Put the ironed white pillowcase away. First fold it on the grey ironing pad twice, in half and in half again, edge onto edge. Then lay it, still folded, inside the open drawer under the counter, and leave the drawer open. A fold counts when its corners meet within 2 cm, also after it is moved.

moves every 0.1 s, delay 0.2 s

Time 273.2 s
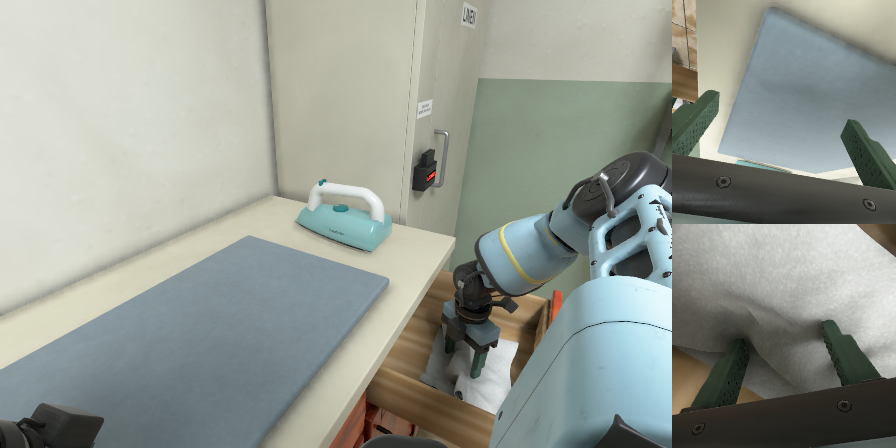C524 R567655394499600501543501410066e586542345 L453591301517582554405500531110e409568206 E441525

R499501503500501500500
R499501503500501500505
R499501503
R499501503500501500506
R498500503
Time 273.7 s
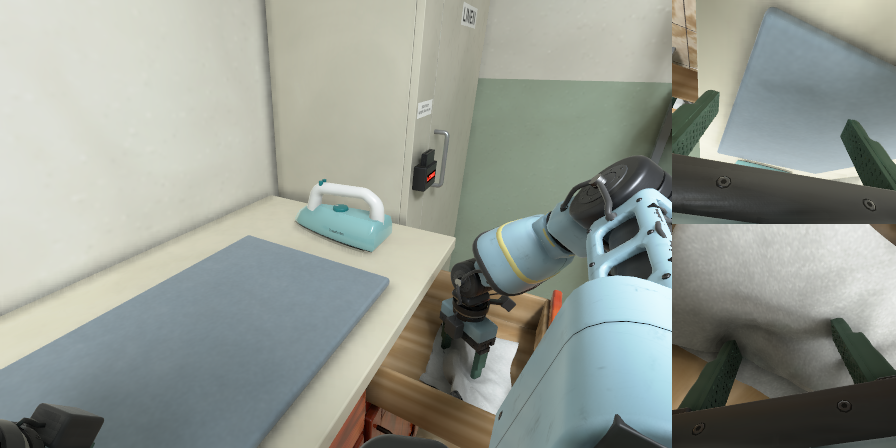C524 R566655396499600500542501409081e586544345 L453591301517582554405500531110e409568206 E441525

R499501503500500500505
R499501503
R499500503500501500500
hold
hold
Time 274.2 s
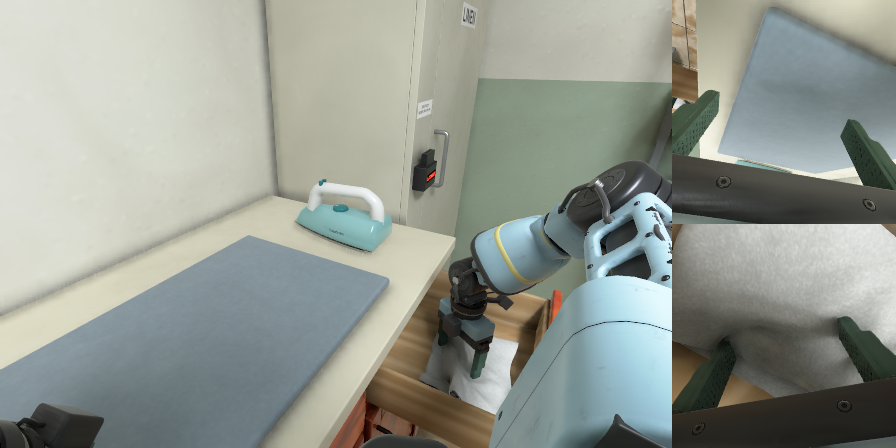C524 R565655397499600500541500409092e586545346 L453591301517582554405500531110e409568206 E441525

hold
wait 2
R502501503
R503501505
R504501506
R504500507
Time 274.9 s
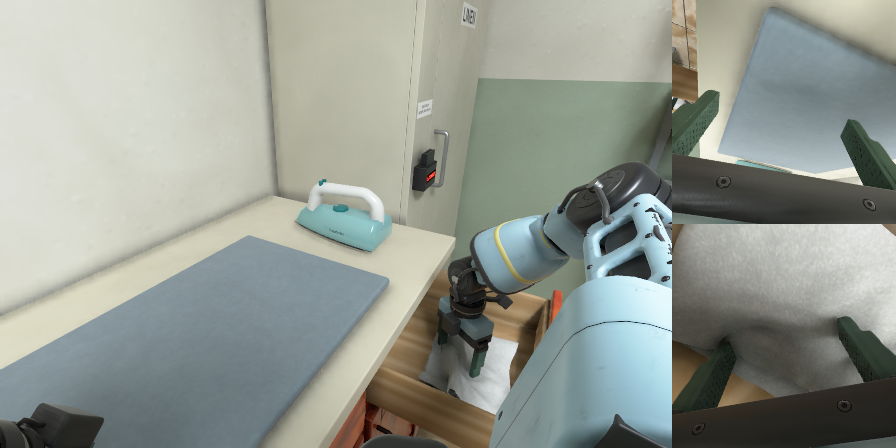C524 R566655398500600500541500409092e586546346 L453591301517582554405500531110e409568206 E441525

R504500507
R504501507
R504501506
R504500506
R504500506
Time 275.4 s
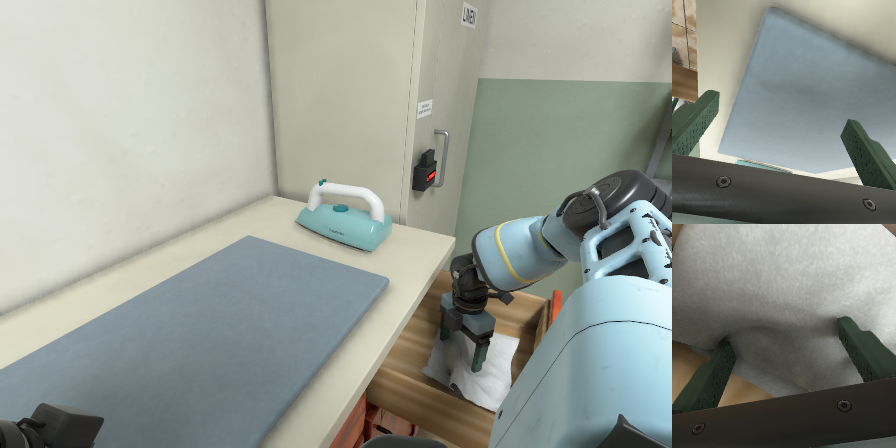C524 R568655401500600500541500409092e585548346 L453591301517582554405500531110e409568206 E441525

R504501507
R504501507
R504500507
R504500506
R504500505
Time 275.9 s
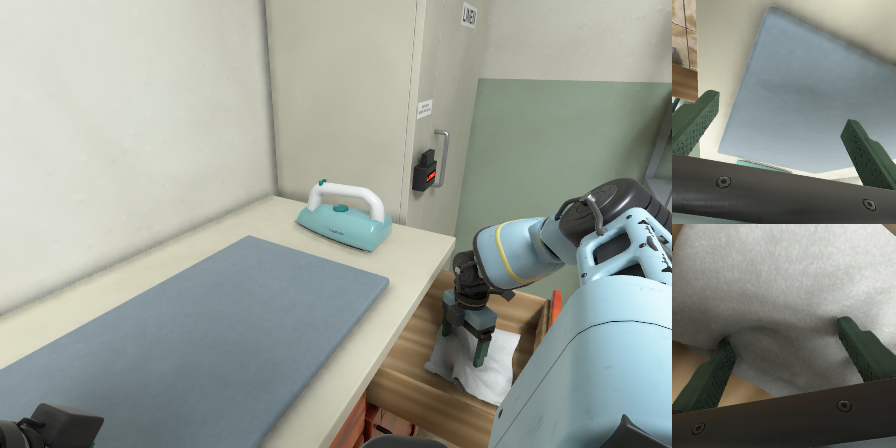C524 R570655405500600500541500409092e585551347 L453591301517582554405500531110e409568206 E441525

R502501504
hold
R500500500
hold
hold
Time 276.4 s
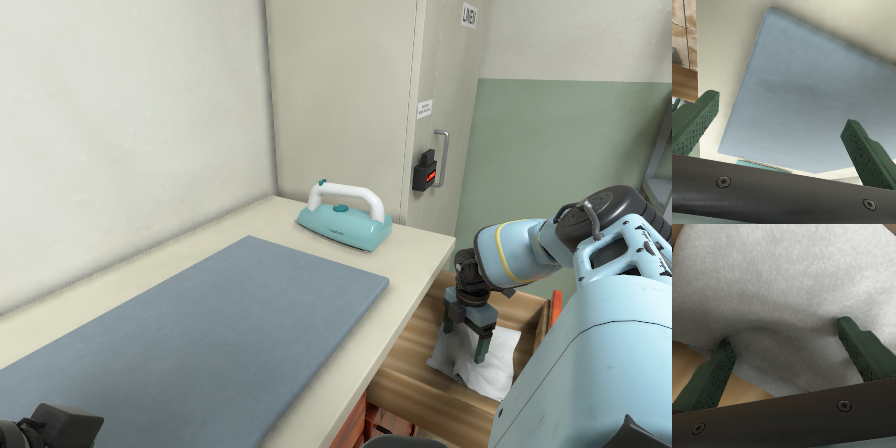C524 R571655407500600500541500409092e585553347 L453591301517582554405500531110e409568206 E441525

R500489500
R500477500500499500496
R500474496501497499497
R499480492502495498495e506476493
R499488487504490497500
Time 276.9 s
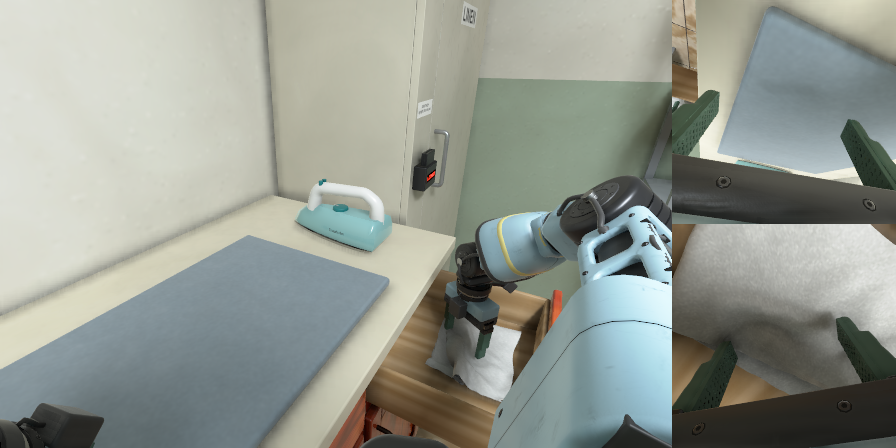C524 R571650407500600500541500409088e585549346 L453591301517582554405500531110e409568206 E441525

R498495483505486496490
R497499479505484495500
R497500479505484495493
R497499480505484495500
R497499480505484495493
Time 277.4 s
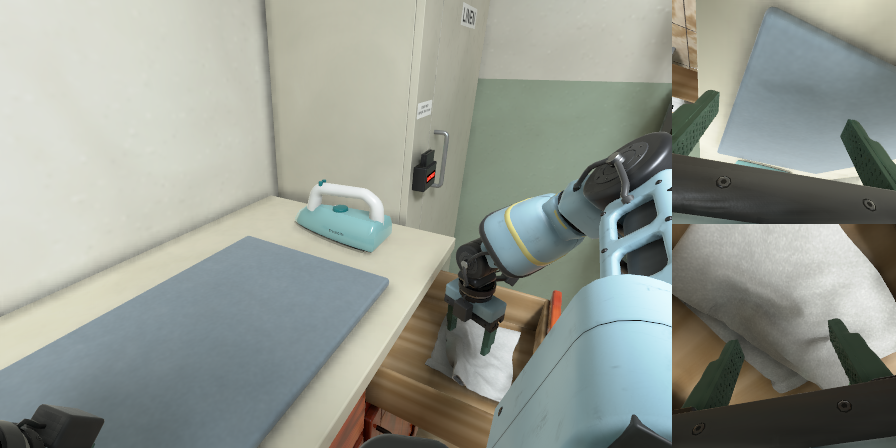C524 R570644399505600508559504419076e587536343 L453592301517582554405500531110e409568206 E441525

R497499480506484495500
R497500480506484495494e492483497
R496499480505484495500
R496499480505484495493
R497499479505484495500
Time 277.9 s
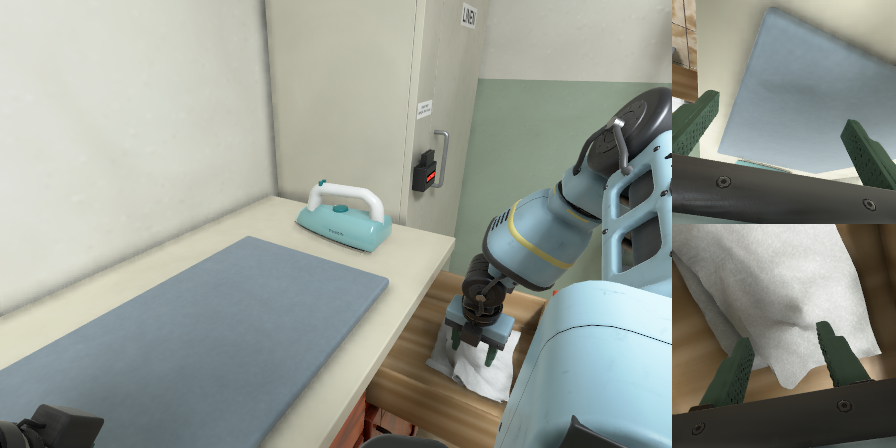C524 R569644388510597521580505441056e583524341 L453592301517582554405500531110e409568206 E441525

R496500479505484495494
R496500481506484495500
R497501483506484496500
R497506487505489497500
R498511492503494498500
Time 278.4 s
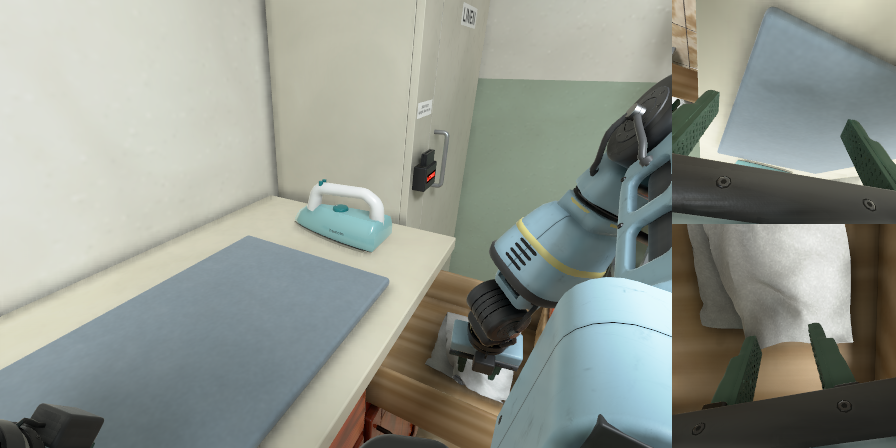C524 R567643376510594533594502467043e586522337 L453591301517582554405500531110e409568206 E441525

R499514497502497499500
R500515500503499499500
R500515500
R500514500502500499500
R501508500
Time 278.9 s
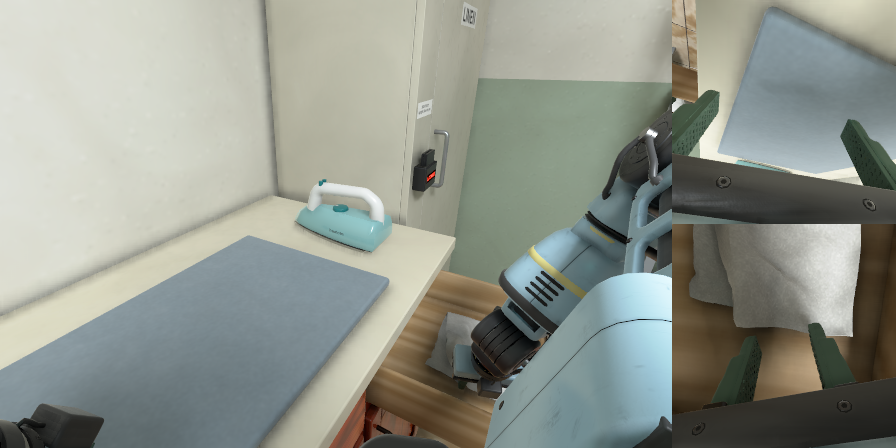C524 R566649372509591541598500478043e591528338 L453591301517582554405500531110e409568206 E441525

R500503501
hold
hold
R502500503500501500500
R503500506
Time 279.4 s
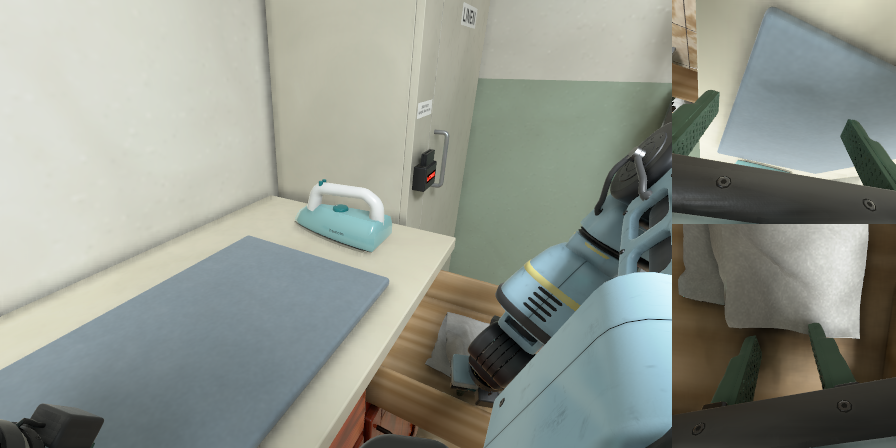C524 R566653373510590542598500478043e591533339 L453591301517582554405500531110e409568206 E441525

R503500508
R503500508500501500500
R503500508500501500497
R503500507499501500509
R503501504493501501500
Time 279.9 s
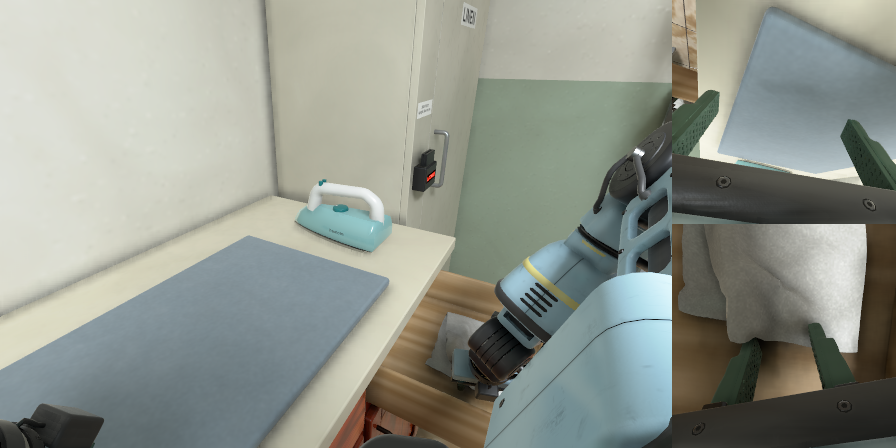C524 R567653376510590542597500477043e591533339 L453591301517582554405500531110e409568206 E441525

R502502501488500502500
R500502500486500503500e481489508
R499501500486500503500
R499501499488500502500
R499501499490500502500
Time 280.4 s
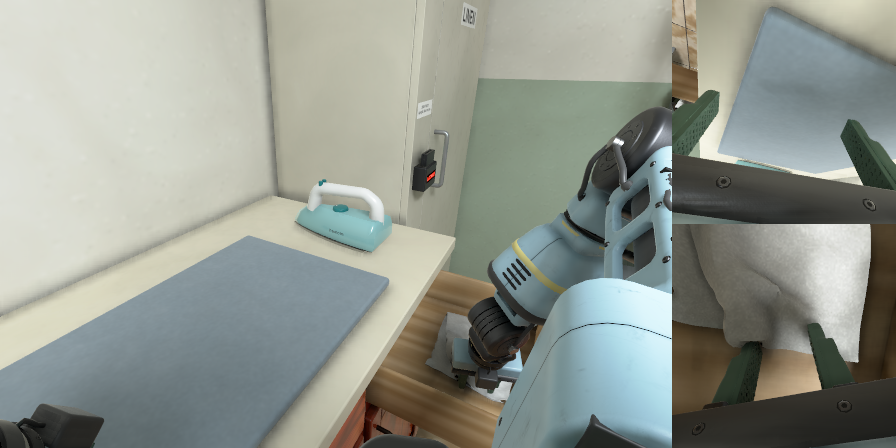C524 R568654378508596526597499476042e586530341 L453591301517582554405500531110e409568206 E441525

R500501500491500502500e492500504
R500501500491501502500
R499502498489501503500e514510497
R500502498488500503500
R499502499488500504500
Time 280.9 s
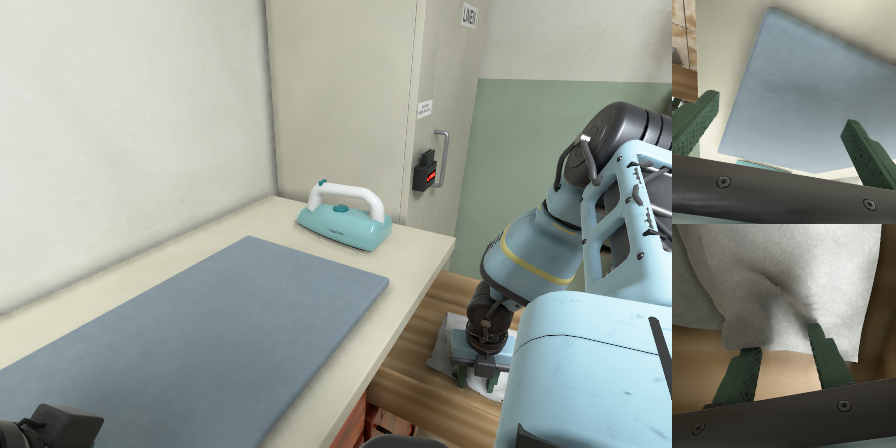C524 R568654378505600509597498476042e579528345 L453591301517582554405500531110e409568206 E441525

R499502499489500503506
R498502499493501502500
R497501500498502501511
R497501501
R497501501500502500506
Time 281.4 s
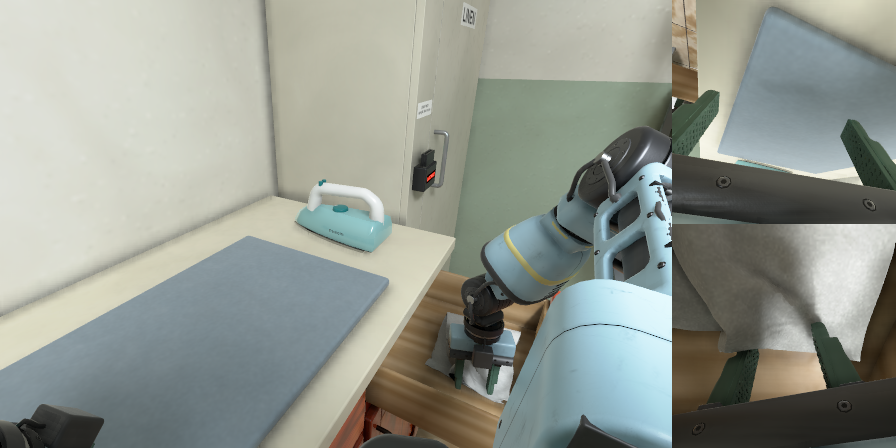C524 R568655378500600492597498475053e585535344 L453592301517582554405500531110e409568206 E441525

R497501501
R497501501500502500505
R496501501
R497501501500502501500
hold
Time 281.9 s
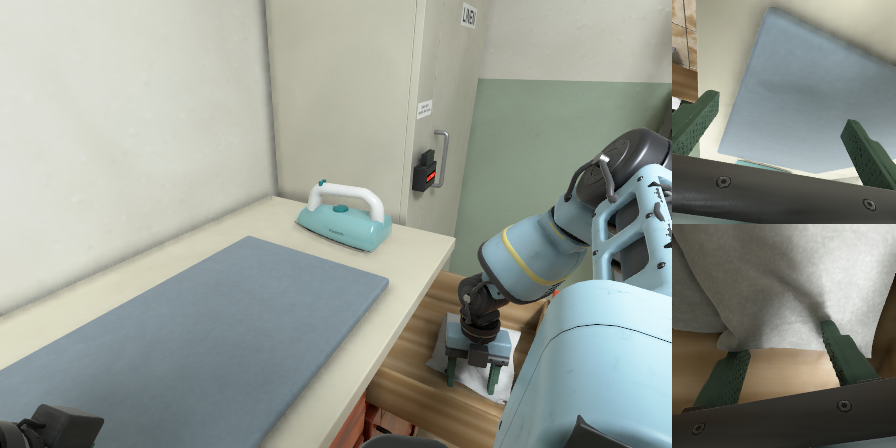C524 R566655378500600492596498472064e585536344 L453592301517582554405500531110e409568206 E441525

hold
R499501500500500500506
R498501501500501500500
R498501502500502500505
R497501502500503500500
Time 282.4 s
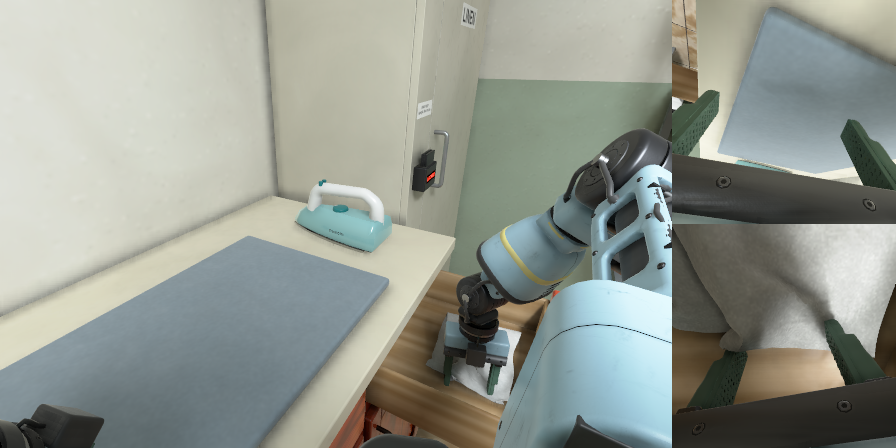C524 R565655379499600492596499471070e585536344 L453592301517582554405500531110e409568206 E441525

R497501502500503500506
R497501502
R497501502501502501506
R497501502501503501500
R497500502500503500505
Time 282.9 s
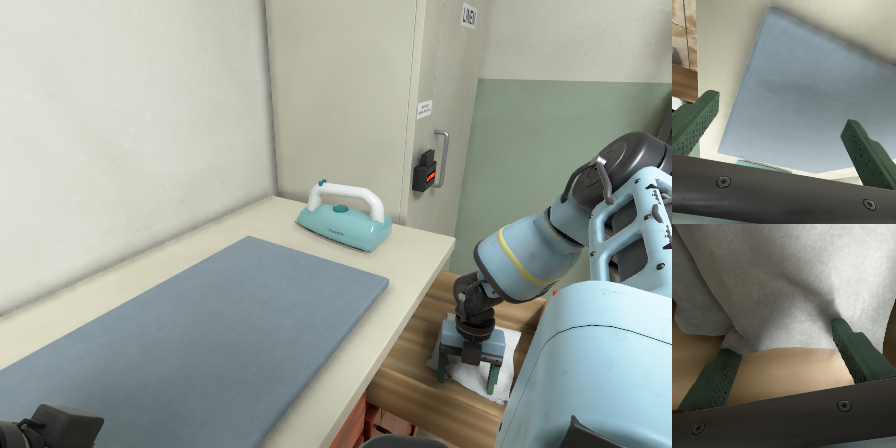C524 R564655380499600492594498467087e584537345 L453592301517582554405500531110e409568206 E441525

R496501503500502500500
R497501503500502501505
R497500502500502501500
R498501502500502500505
R497501502
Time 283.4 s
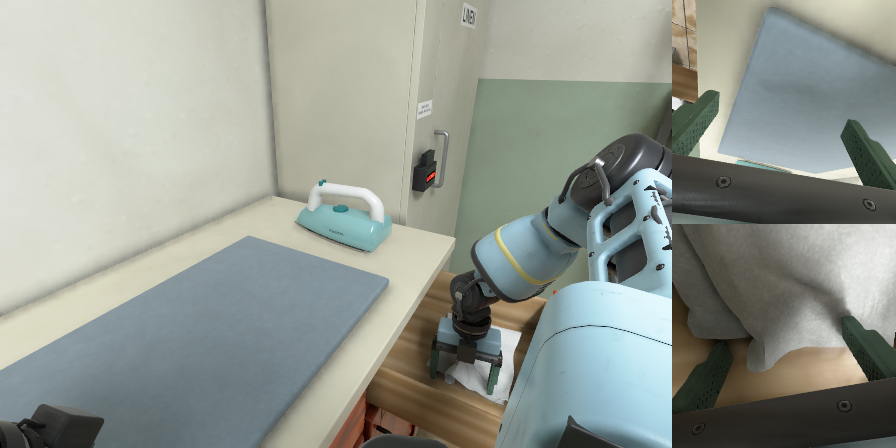C524 R562655381498600492593499462097e584537345 L453592301517582554405500531110e409568206 E441525

R497500502500501500505
R497500502500502501500
R498501502
hold
hold
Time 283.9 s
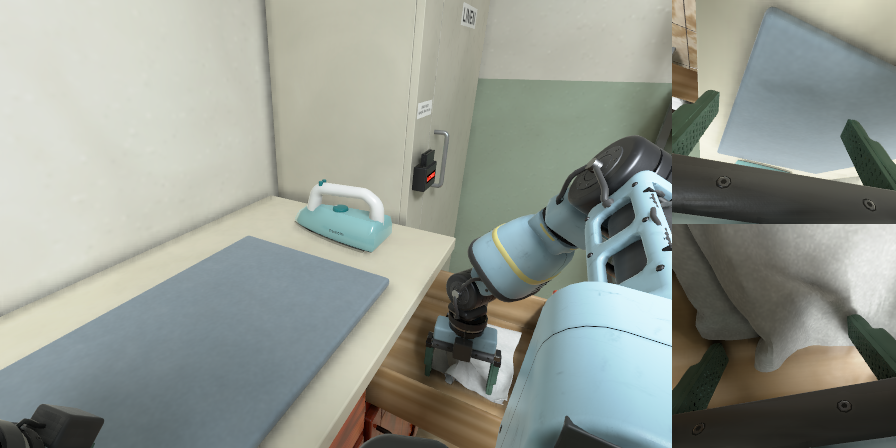C524 R561655382498600492591499459107e584538345 L453592301517582554405500531110e409568206 E441525

hold
R500491500
R500481500501501500493
R501480502501504500500
R502487503501508500485
R504494505502513499500
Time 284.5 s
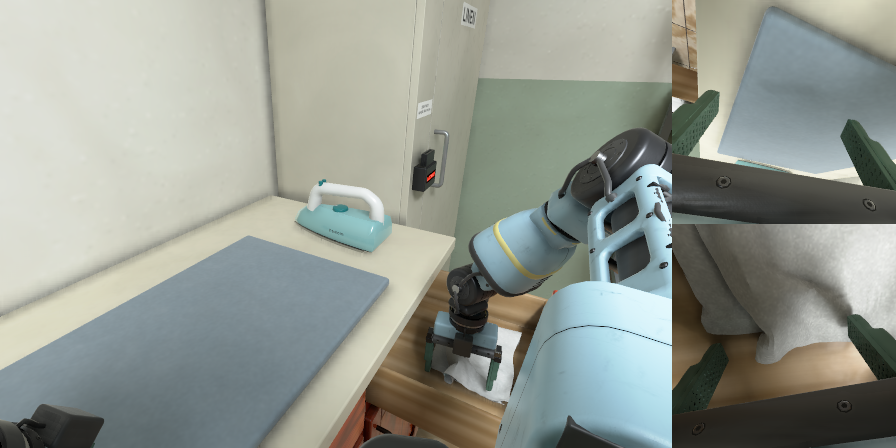C524 R561651382498600493591499459102e584535344 L453592301517582554405500531110e408568206 E441525

R504497505503516498487
R504499505503517498500
R504501506503517499487
R505502506503516499500
R504502504502514499495
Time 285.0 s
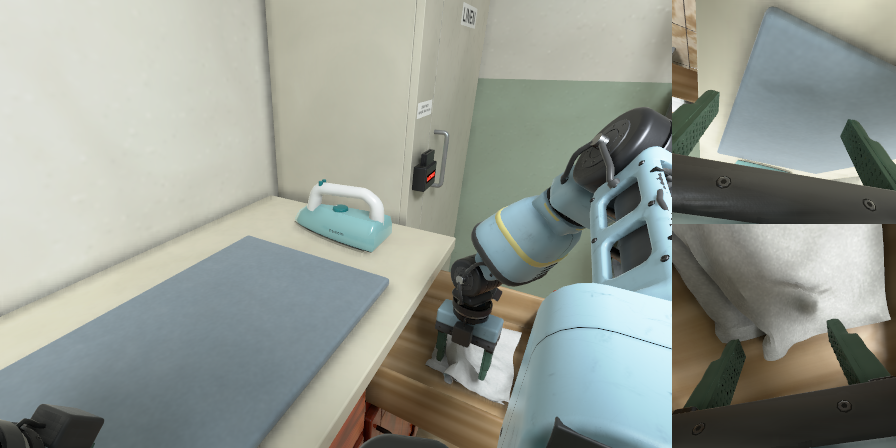C524 R562647384499600497579499438074e582530344 L453592301517582554405500531110e409568206 E441525

R503504501501508499500
R503506500501503499495
R503508498
R502507498
R501507498
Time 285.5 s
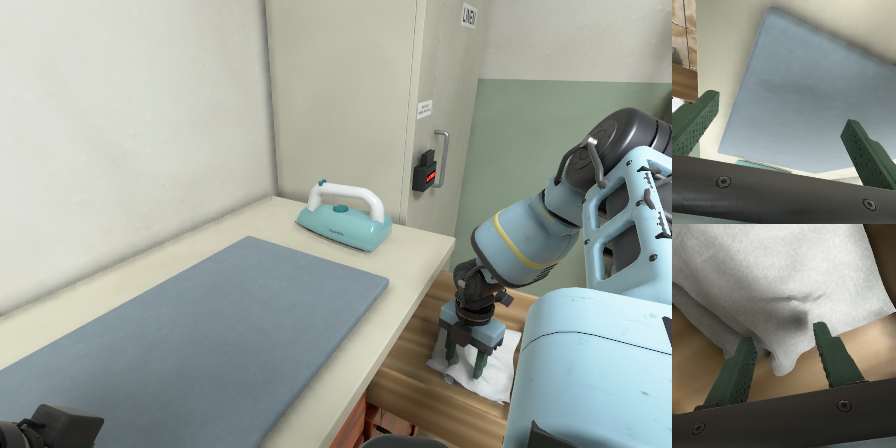C524 R565649386500600500565500424051e581531345 L453592301517582554405500531110e409568206 E441525

R501507499500500500497
R501507499
R501506500
R501506500
R500506499500499500503
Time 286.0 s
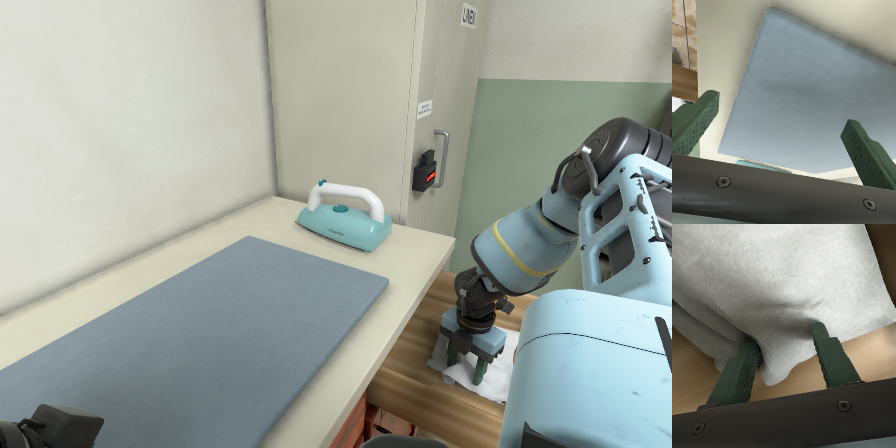C524 R565653385500600500565500424048e581533346 L453592301517582554405500531110e409568206 E441525

R499504500
R499502501500500500506
R498502502
R498502502500500500505
R498502502
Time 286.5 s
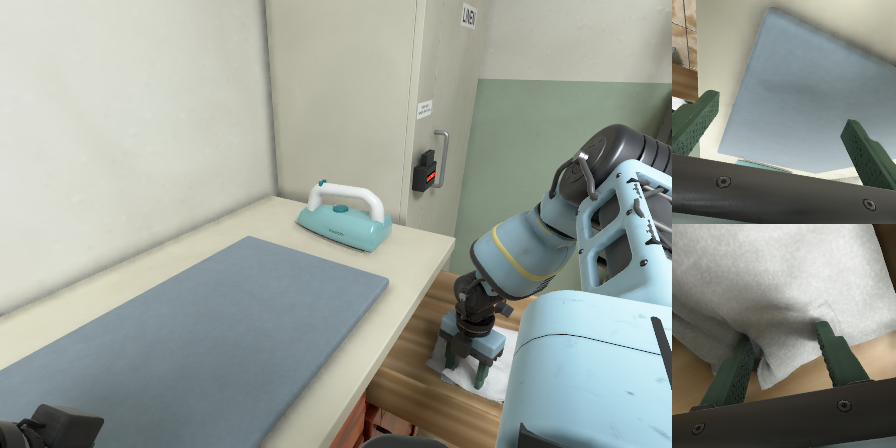C524 R565655385500600501565500424056e581535346 L453592301517582554405500531110e409568206 E441525

R498501502500500500505
R498502503
R498502502
hold
hold
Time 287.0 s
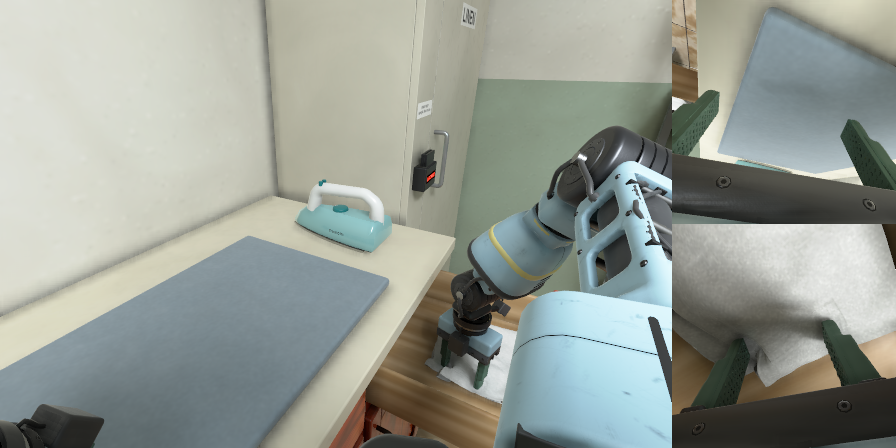C524 R564655386500600501565500424066e580535346 L453592301517582554405500531110e409568206 E441525

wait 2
R500502501500500501505
R499501502
R498502502500500500506
R498502502
R498501501500500500504
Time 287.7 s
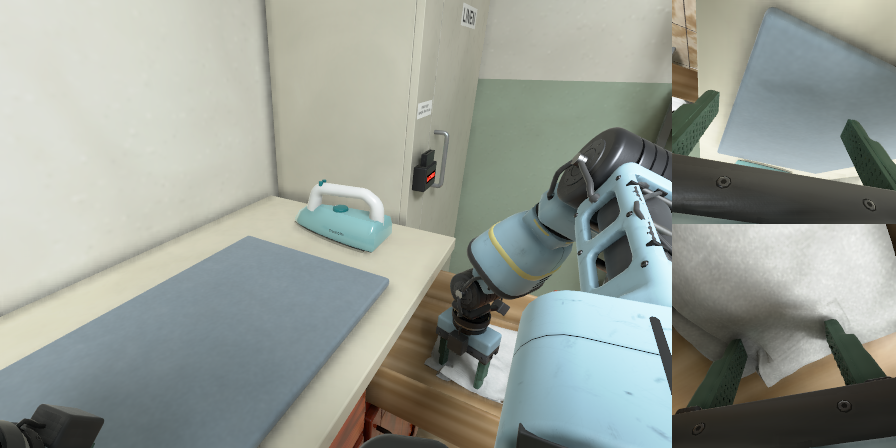C524 R564655387500600501565501424071e581536346 L453592301517582554405500531110e409568206 E441525

R498501502e504504499
R498502502500500500505
R498501502
R499501502
hold
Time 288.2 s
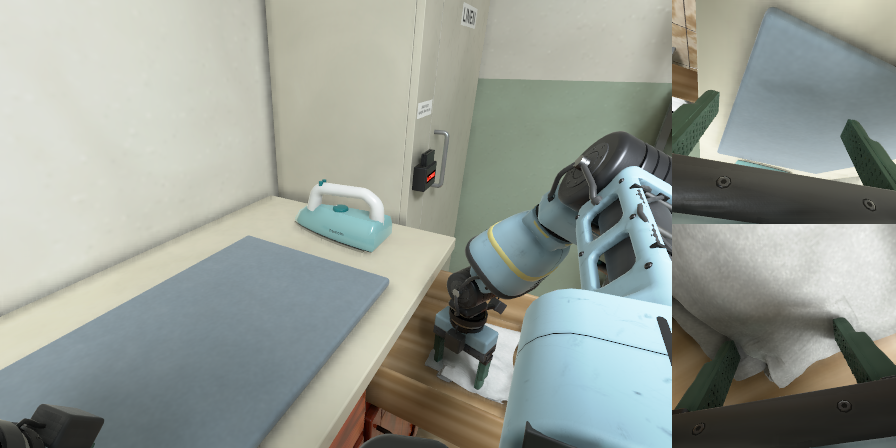C524 R563655388500600500565500424085e581537346 L453592301517582554405500531110e409568206 E441525

hold
hold
R499491500
R499481500500501501500
R499480503500504501500
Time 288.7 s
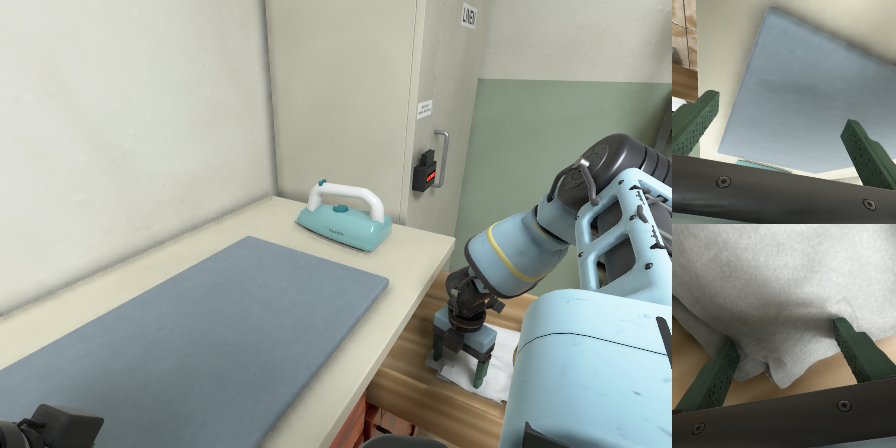C524 R562655388500600500565500424085e581538347 L453591301517582554405500531110e409568206 E441525

R498487504500509501500
R498493505500514501500
R498497506500517501500
R498499506501518502500
R498500506501518502500
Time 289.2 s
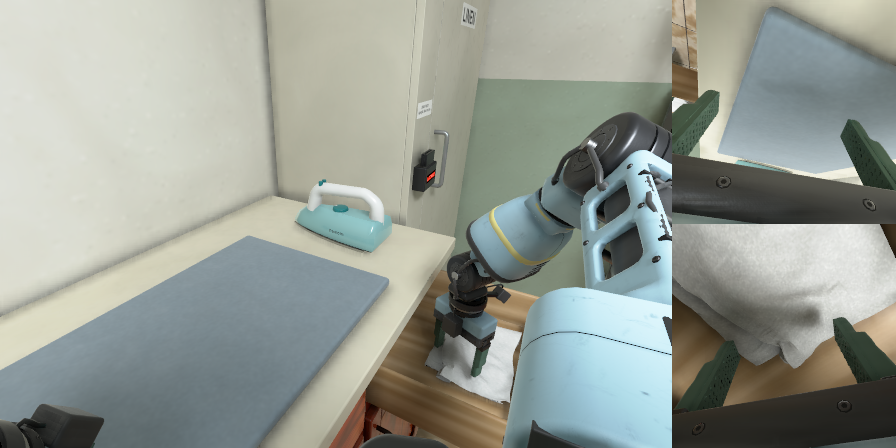C524 R562647390499600500552501415085e581532345 L453591301517582554405500531110e409568206 E441525

R498500507500518501500
R497501507500518501500
R497501507501518502500
R498500507501517502497
R498500507500517502500
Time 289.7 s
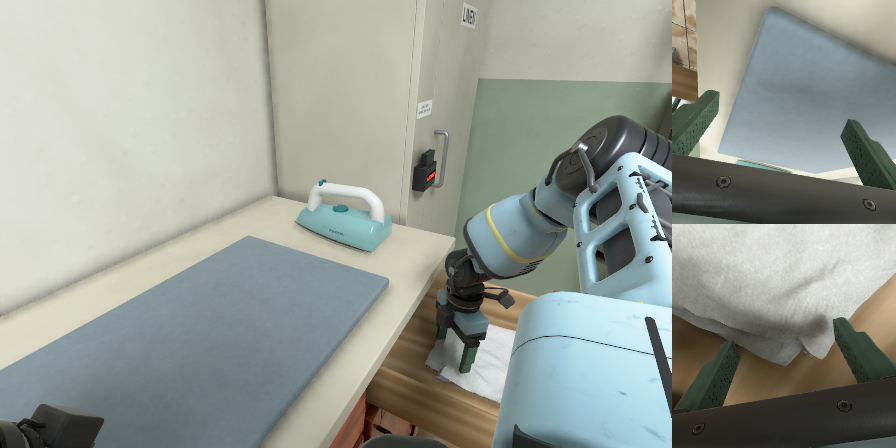C524 R560647394496600502520502402085e579533346 L453592301517582554405500531110e409568206 E441525

R498500507500518501500
R497500507501518501500
R497500507501518502500
R498500506500518502500
R498500507500518502500
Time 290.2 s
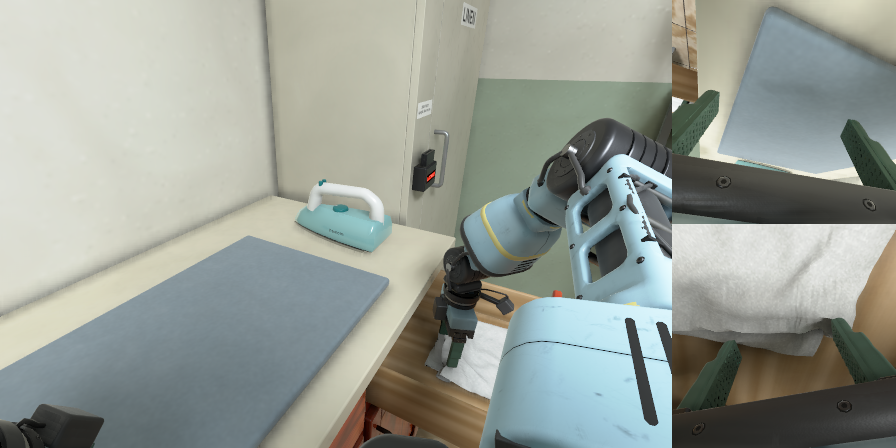C524 R559647397495600504487503401082e577533347 L453592301517582554405500531110e409568206 E441525

R498500507500518501500
R497500507501517501500e498503502
R498500507501517502500
R498500506501517502500
R499500504500511501500
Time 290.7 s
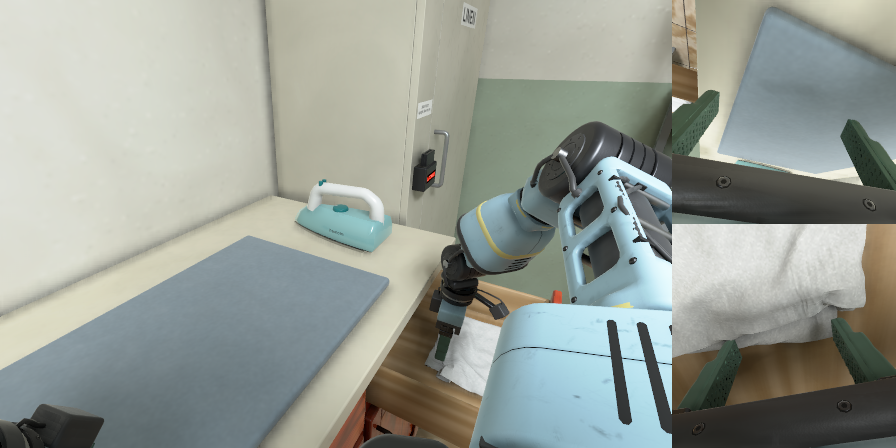C524 R558647401493600506455503411082e576534348 L453592301517582554405500531110e409568206 E441525

hold
hold
hold
R500506500500501499500
R500512500
R500514500499502499500
